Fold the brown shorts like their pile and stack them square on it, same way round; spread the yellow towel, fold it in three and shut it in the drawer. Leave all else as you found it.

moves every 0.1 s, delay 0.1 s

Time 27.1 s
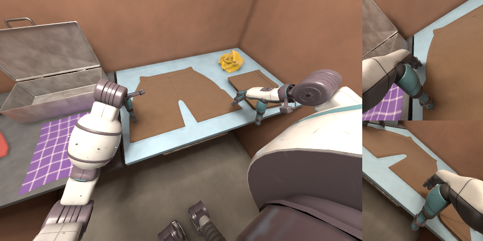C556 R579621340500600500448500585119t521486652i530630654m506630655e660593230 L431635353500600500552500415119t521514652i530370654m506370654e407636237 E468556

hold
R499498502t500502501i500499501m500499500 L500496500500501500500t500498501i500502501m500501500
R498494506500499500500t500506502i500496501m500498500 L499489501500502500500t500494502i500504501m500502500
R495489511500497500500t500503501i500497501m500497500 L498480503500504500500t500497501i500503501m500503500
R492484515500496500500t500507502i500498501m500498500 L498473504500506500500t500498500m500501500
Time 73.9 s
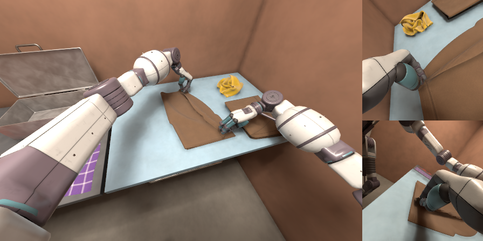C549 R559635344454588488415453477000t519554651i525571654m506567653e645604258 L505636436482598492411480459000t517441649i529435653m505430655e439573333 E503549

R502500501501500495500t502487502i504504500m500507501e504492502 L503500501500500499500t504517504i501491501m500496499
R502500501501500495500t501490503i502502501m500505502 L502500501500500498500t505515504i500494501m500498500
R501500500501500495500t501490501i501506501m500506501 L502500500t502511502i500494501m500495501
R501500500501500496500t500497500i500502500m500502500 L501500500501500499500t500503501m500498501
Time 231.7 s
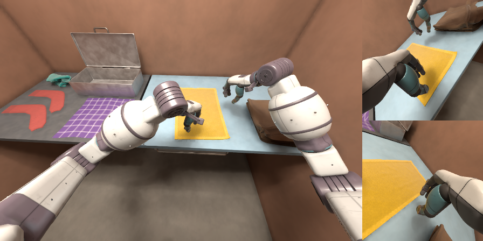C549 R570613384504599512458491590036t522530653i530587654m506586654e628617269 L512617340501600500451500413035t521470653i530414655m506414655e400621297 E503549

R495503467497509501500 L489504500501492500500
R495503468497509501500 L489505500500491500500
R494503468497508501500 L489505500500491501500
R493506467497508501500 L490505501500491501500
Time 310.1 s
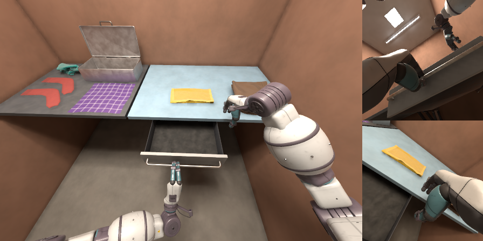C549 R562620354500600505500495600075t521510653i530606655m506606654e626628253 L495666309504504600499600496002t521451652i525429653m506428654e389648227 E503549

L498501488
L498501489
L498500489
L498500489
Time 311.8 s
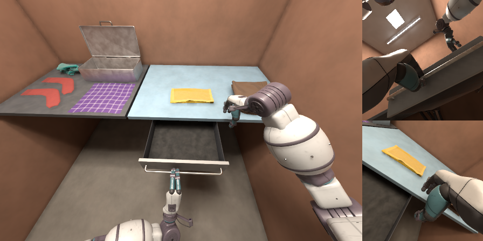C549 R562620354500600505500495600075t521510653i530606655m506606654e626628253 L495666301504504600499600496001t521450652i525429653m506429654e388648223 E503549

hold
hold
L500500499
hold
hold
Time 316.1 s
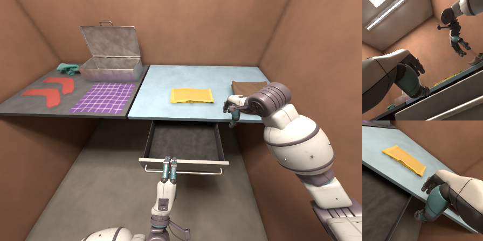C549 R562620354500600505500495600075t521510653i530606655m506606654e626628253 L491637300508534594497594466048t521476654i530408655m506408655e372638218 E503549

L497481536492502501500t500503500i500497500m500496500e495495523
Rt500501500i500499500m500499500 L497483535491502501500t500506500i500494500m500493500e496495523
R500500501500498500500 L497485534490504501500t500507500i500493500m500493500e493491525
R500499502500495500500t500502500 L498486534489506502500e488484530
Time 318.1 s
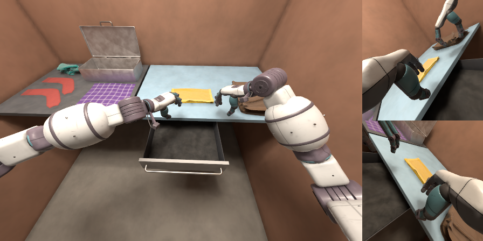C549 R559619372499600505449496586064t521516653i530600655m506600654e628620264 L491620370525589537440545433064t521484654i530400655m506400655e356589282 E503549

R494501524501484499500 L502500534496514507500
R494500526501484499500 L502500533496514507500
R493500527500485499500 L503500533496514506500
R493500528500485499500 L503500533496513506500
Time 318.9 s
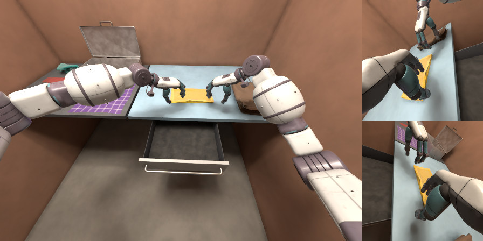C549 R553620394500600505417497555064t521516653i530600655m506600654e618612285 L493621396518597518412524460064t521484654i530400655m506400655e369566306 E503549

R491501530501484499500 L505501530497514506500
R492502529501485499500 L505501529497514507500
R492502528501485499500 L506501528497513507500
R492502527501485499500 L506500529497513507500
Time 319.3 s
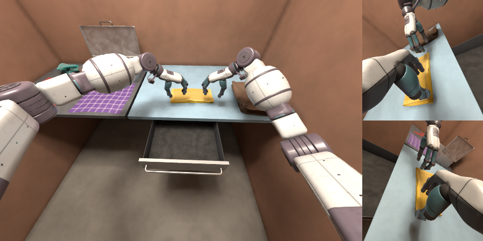C549 R549621406500600505406498534064t521516653i530600655m506600654e609605298 L495621408512599510403514478064t521484654i530400655m506400655e383566317 E503549

R492505527500486499500 L506505528497513507500
R492509527500488499500 L507509527499512506500
R493515525501490499500 L507516524500510506500e544498518
R494517523501491499500 L506518522500508505500
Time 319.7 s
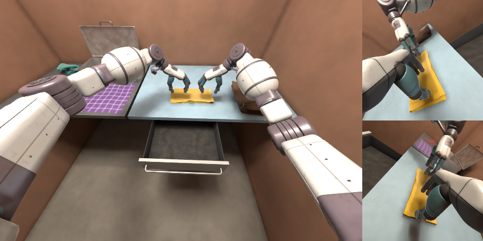C549 R546624418499600505401499515064t521516653i530600655m506600654e597596310 L497624419506600505400506496064t521484654i530400655m506400655e403566326 E503549

R494515518501493499500 L505515517501506504500
R495510512501495499500 L504512512501505503500
R498506506 L502507506
R499502502500499499500 L501502502
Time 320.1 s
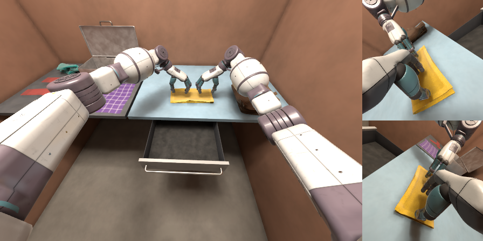C549 R544630424500600505400499505064t521516653i530600655m506600654e587589317 L499630426501600505400501505064t521484654i530400655m506400655e419567331 E503549

hold
hold
R500504500 L500504500
R500508501 L500508501
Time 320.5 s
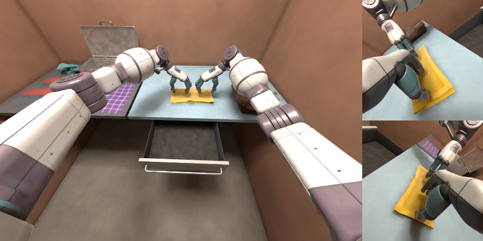C549 R544630425500600505400500505064t521516653i530600655m506600654e587589317 L499630426501600505400501505064t521484654i530400655m506400655e419566332 E503549

R500510501 L500511502
R500510501 L500510502
R500510500 L500510501
R500509500 L500509501
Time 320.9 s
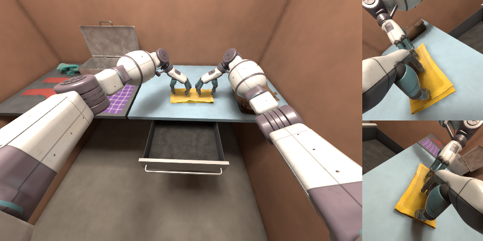C549 R544634425500600505400500505064t521516653i530600655m506600654e586590317 L499634427501600505400501505064t521484654i530400655m506400655e420568331 E503549

R500505500 L500506501
R499502500
hold
hold
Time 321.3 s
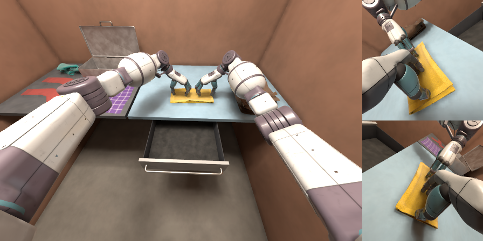C549 R544636425500600505400500505064t521516653i530600655m506600654e586591317 L499636427501600505400501505064t521484654i530400655m506400655e422570331 E503549

hold
R500502500 L500501500
R501504500 L500503500
R500504500 L500504500
R500504500 L500504500
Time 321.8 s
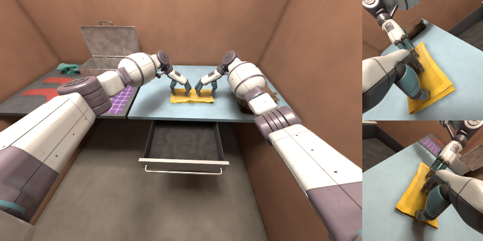C549 R544636425500600505400500505064t521516653i530600655m506600654e586591317 L499636427501600506400501505064t521484654i530400655m506400655e422570332 E503549

R500504500 L500504500
R500504500 L500504500
R500504501 L500504500
R500505501 Lm500499500
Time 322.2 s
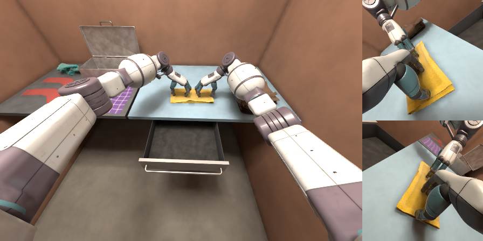C549 R544638425500600505400500505064t521516653i530600655m506600654e585591317 L499638427501600506400501505064t521484654i530400655m506400655e422571332 E503549

hold
R500503501 L500504501t500500499
R500504501m500501501
Li500499499
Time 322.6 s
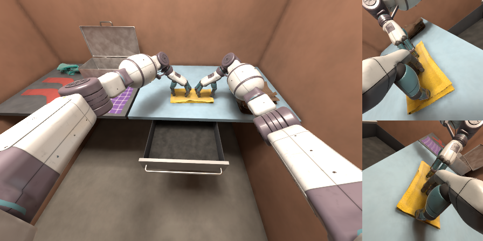C549 R544639425500600505400500505064t521516653i530600655m506600654e585591317 L499638427501600506400501505064t521484653i530400655m506400655e422571332 E503549

L500504500
Rt500502500i500498500m500498500 Lt500498501i500502500m500502500
R499504501t500505500i500497500 L501504501t501495500i500503500
Rt501515498i500491499m500495499 L502505501t501484499i500510500m500505499
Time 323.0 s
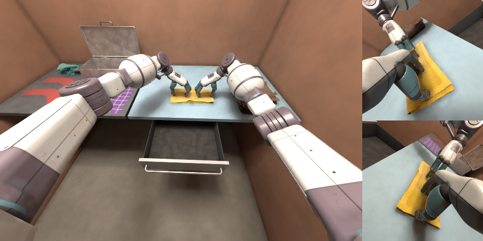C549 R544639425500600505400500505063t521516653i530600654m506599655e585591317 L499638427501600506400501505064t521484653i530400654m506400655e422571332 E503549

R498504501t502529495i500482498m500490498 L502505501t502471495i500518498m500510498
R498504501t503539490i500474495m500486497 L502504500t503461490i500526495m500514497
R499504501t503531491i500475495m500485497 L502504500t503468491i500524495m501515497
R500504501t501515496m500488498 L501504501t502485496m501512498
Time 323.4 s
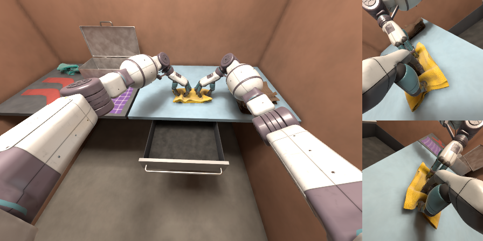C549 R542639425500600505400500505018t523548647i530584653m506589652e584592317 L501638427501600506400501505017t523452647i530417652m506411652e423571332 E503549

R501504500t500501501i500488498m500492500 L501504501500500501500t500498501i500511498m500507500
R501504500t499498502i499490498 L501504500t500501502i499509499
R501504501t499493503i500495500m500498501 L501505500t499505503i499505500m500501501
R500505501t499487504i500500501m500501501 L501505501t499511504i500499501m500499502
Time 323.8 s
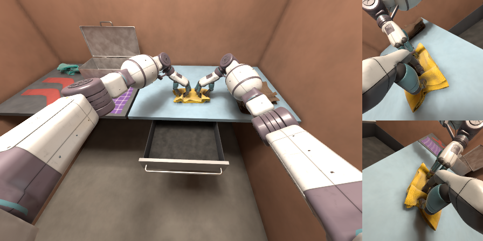C549 R541639425500600505400499505010t523551648i530580653m506581653e584592317 L502638427501600506400501505011t523451649i530421653m506419652e424571332 E503549

R500505501t498483505i500504502m500503502 L502505501t499516504i500495502m500497502
R499505501t499488504i500504501m500501502 L502505501t499512504i500497502m500499502
R499505501i500502501 L502506501t499510502i500497501
R498505501t500498501i500500501 L502506501t499502501i500499501
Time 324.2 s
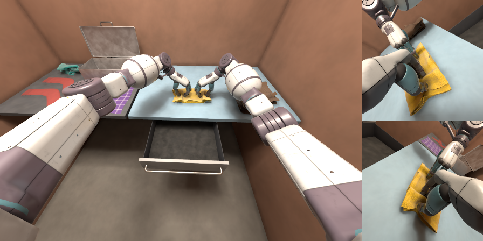C549 R541639426500600505400500505024t521537653i530581654m506582654e583592318 L502638427501600506400501505024t522464653i529420654m506418654e424571332 E503549

R498506501i500501500 L503506501t500499500i500501500m500503500
R498506501t501511498i500495499m500496499 L503506501t501489498i500505499m500502499
R497505501t503525492i500487495m500492497 L503506501t502475493i500513496m500506498
R497505501t504537485i500479492m501488495 L503505501t504464486i500521492m500510496
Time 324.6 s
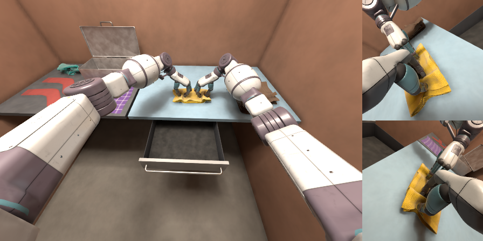C549 R540639426500600505400500505018t521540652i530578654m506579654e583592318 L503638427501600506400500505017t521460652i529423654m506421653e425571333 E503549

R498505501t504531486i500480492m501489496 L502505501t504468486i500521492m500510496
R498504501t504527488i499481493 L502505501m500509497
R497504501 L503505500i499520492
R497504501t504528488i499480493m500491497 L503504500t504471487i499520492m501509497
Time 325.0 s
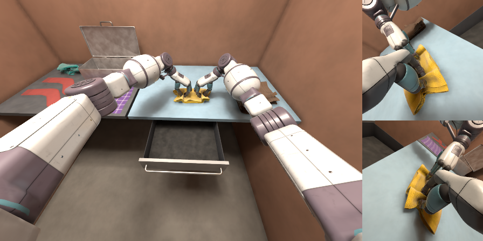C549 R539639426500600505400500505005t522549650i530574653m506574652e582592318 L504638427501600506400501505005t522452651i530427653m506426652e426571333 E503549

R497504501t504529487 L503505501t504470487i499521492m501509497
R497505501i500479492m500490496 L503505501
Rt504530487m500489496 Lt504469486i500522491m500510496
Rt504530486 Li500523491
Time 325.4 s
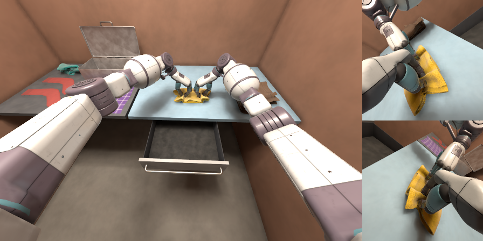C549 R538639426500600505400500505005t522549650i530574653m506573653e582592318 L505638427501600506400500505004t522452651i529427653m506426653e427571333 E503549

Rt504531486i499478491 Lt504468485m500510496
Lm501510496
R499505500m501489496 L501506500i498523490m501510496
Lt504467485
Rt504532485 Lm500510496
R500505501i499477491
hold
Li501524490m501511496
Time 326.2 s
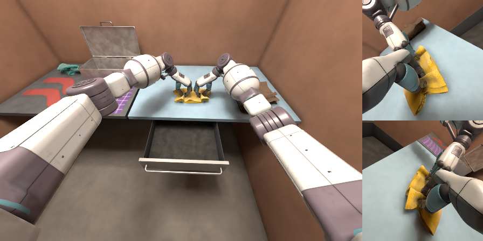C549 R538639426500600505400500505004t522549651i530573653m506573654e582592318 L505638427501600506400500505004t521452651i528428654m505428653e427571333 E503549

Rt504533485m500489495
R500503500 L501504501i499524490
R500500500i499477490 L501501500t502465484
R500496500m501488495 L500497500
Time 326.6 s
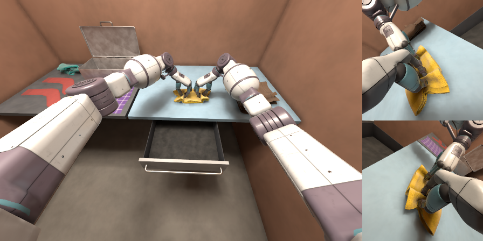C549 R538639426500600505400500505004t522548651i530573654m505572654e582592318 L505638427501600506400501505003t525453652i536430654m506430653e427571333 E503549

R499492500t504533484 L500493500m501510496
R499488499i498476490 L500489499t502465483i495524489
R500485497t504534484 L500486498
R500484496 L500484497t501464483i493524490
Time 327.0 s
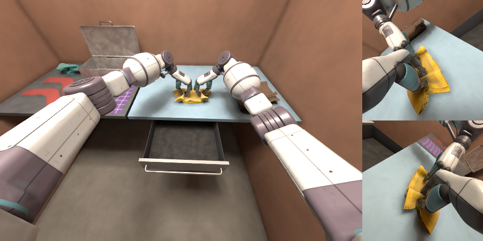C549 R537635425500600505400500505003t523549652i531573654m505572654e583591317 L505634426501600506400500505001t526452652i538430654m506430653e424569332 E503549

R500485495 L500485496i489520491m500509495
R499486494m501488495 L499486495i489521491m500509495
R499486493i498475490 L499487493t503465483i493524489m501510495
R499488493 L499488493
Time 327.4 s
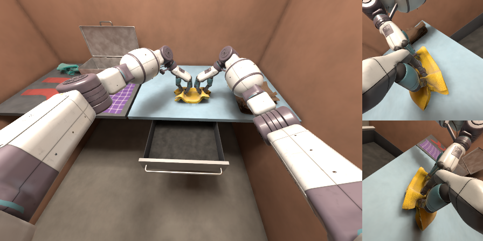C549 R537629423501600505400500505003t523549652i531573654m505572654e585591317 L505629425501600506400500505000t521450652i532429654m505431653e422568332 E503549

R499489493m501487494 L498490494i499526488e491493499
R499492495t504535483i499475489 L499493495m501511495e493493500
R499494497t504536483 L499495496
L500498498i495525489
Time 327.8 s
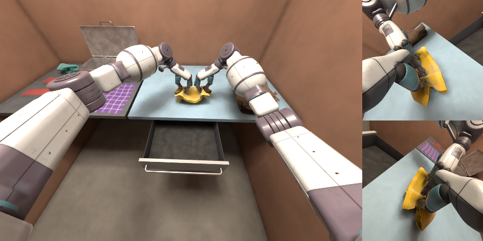C549 R537624421500600505400500505003t521548652i528573654m506571654e587592316 L505624423501600506400500505000t522451652i534430654m506430653e418565332 E503549

hold
L500500500
Lt506464483i499526488
hold
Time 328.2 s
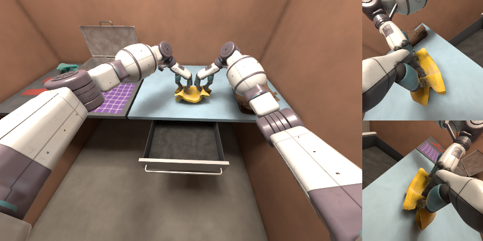C549 R537624420500600505400500505003t519548652i524573654m505571654e587592316 L505624422501600506400500505000t520451652i529429655m505430653e417565331 E503549

hold
Lm501512495
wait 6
R499499495 L499499496
R499497490 L498497490
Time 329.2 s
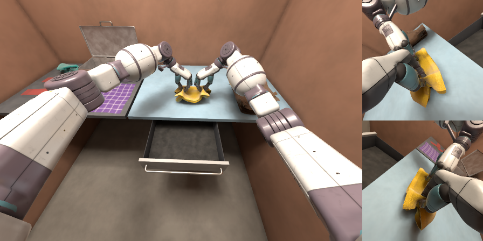C549 R537624420500600505400500505003t520548652i525573654m505571654e587592316 L505624422501600506400500505000t520450652i529429655m504430654e417565331 E503549

R498495483 L496495483i500527488
R496493478 L496493478
R495493472 L494492474
R495493470 L494493471e470498489
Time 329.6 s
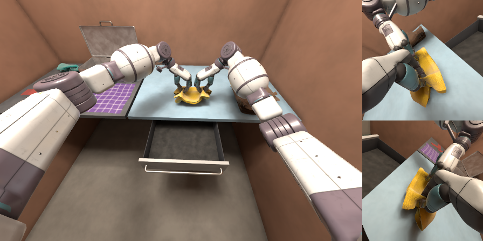C549 R536622414501600505400500505003t520548652i525573654m505571654e591596312 L503622416500600506400500505000t519450652i528429655m504430654e409565329 E503549

R494496469 L494495468e471497489
R494499468 L494498468e472499488
R494500468499500501500 L493499468498500500500e474500488
R495501467498500501500 L493501467e476501488
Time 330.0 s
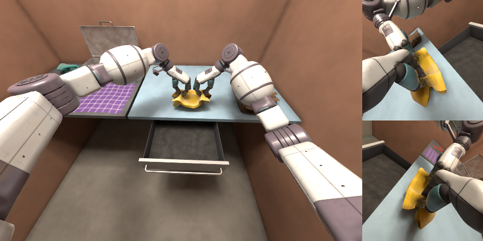C549 R533620401501600506400501505003t520548652i525573654m505571654e598603305 L501620403500600506400500505000t519451652i528429655m504430654e397564325 E503549

R495500467 L493499468498501500500e477500488
R494501466498500500500e513511484 L493500467e477500487
R493502466 L493501466498500500500e478500487
R493500467498500501500 L494500467498500500500e479499487
